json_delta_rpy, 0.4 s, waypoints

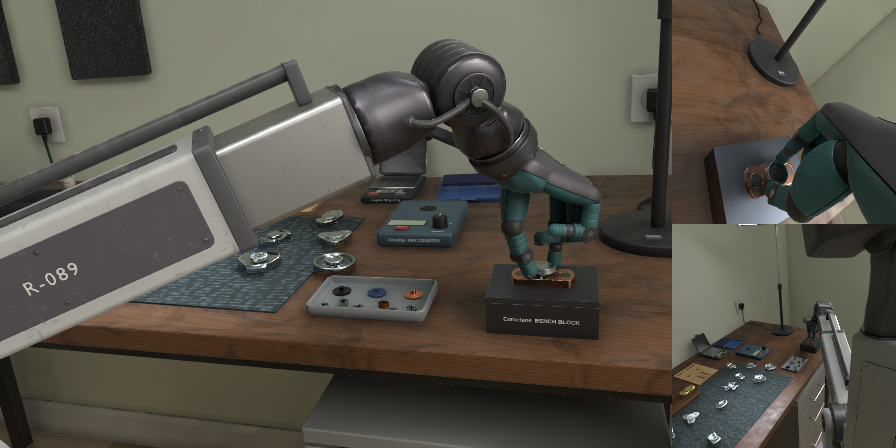R 506 -470 66, 0 1 -100, 81 -58 0, 7, tips 13 29 122, 17 64 122, 7 37 87, -9 32 79, -18 32 70. Base. Camera -171 -635 348, 81 50 -31, 49 -86 -10

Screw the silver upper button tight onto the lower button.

{"arm": {"position": {"x": 0.0, "y": 0.5, "z": 0.2}, "grip": 0.16, "thumb": {"thumb_x": -0.6, "thumb_y": -5.6, "thumb_z": 0.1}, "index": {"index_x": 0.2, "index_y": 6.1, "index_z": 0.2}, "middle": {"middle_x": 0.0, "middle_y": -0.1, "middle_z": 0.0}, "little": {"little_x": 0.1, "little_y": 0.1, "little_z": 0.2}}, "base": {"forward": 0.2, "left": 0.0, "turn_left": 0.0}}
